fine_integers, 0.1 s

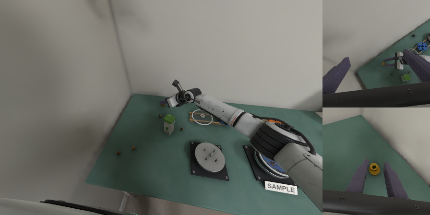R 692 81 44, 50 58 -64, 76 -65 0, 36. L 586 183 602, 57 -31 -76, -48 -88 0, 128. Base. Camera 151 13 517, 71 11 -70, 16 -99 0
69220,8080,4377,-23326,-10719,-10880,3644,58610,18336,60233,27090,-6881,10050,12800,0,0,0

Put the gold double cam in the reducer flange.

69636,9214,3567,-23823,-10033,-11110,3644,58621,18351,60225,27087,-6882,10051,12800,-17,0,0
